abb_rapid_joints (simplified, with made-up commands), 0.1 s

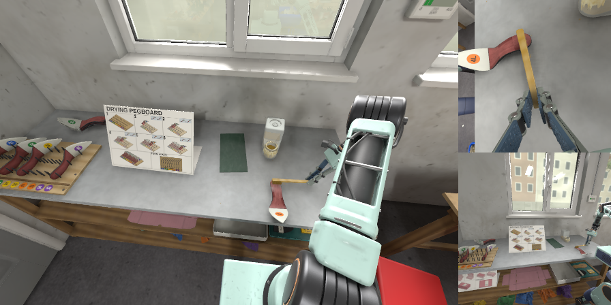R joints 21 68 -17 70 34 75 41, 497 -178 44, -21 47 -86, 98 4 -21, 13. Torso joints 409. Base. Head 6 49. Camera -2 144 762, 66 7 -75, 10 -99 0
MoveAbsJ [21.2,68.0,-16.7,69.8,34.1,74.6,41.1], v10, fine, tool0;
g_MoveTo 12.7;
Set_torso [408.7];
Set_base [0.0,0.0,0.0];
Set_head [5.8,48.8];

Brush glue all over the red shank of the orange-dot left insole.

MoveAbsJ [23.7,70.2,-17.2,64.7,33.2,77.4,40.8], v300, fine, tool0;
g_MoveTo 9.1;
Set_head [5.6,48.7];
